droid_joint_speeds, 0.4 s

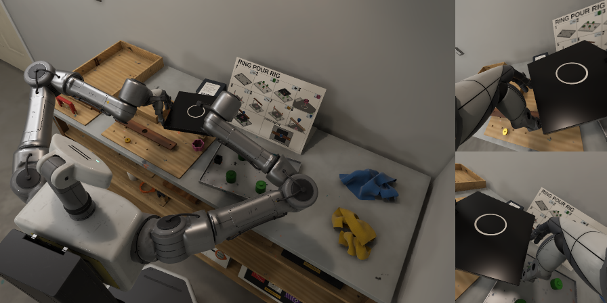R joints 68 65 -41 129 70 -88 77, 602 -178 1093, -1 21 -98, 100 3 -1, 73, tips 11 7 134, 25 96 136, 6 95 135, -11 43 71. L joints 98 53 -71 132 70 -93 120, 568 39 1095, 5 -19 -98, -96 -28 1, 73, tips 11 -6 134, 25 -96 136, 7 -96 135, -11 -44 71. Torso joints 647. Base. Camera -227 -525 2002, 60 23 -77, 36 -93 0

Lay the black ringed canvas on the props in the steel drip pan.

[-0.12, 0.07, 0.02, 0.06, -0.04, 0.08, -0.05, 0.31, 0.000, 0.000, 0.000, 0.000, -0.002, -0.002, 0.000, 0.000, 0.000, 0.000, 0.000, 0.000, -0.03, -0.09, -0.04, 0.03, -0.06, -0.04, 0.13, 0.31, 0.000, 0.000, 0.000, 0.000, 0.000, 0.000, 0.000, 0.000, 0.000, 0.000, 0.000, 0.000, 0.000, 0.000, 0.000, 0.000]
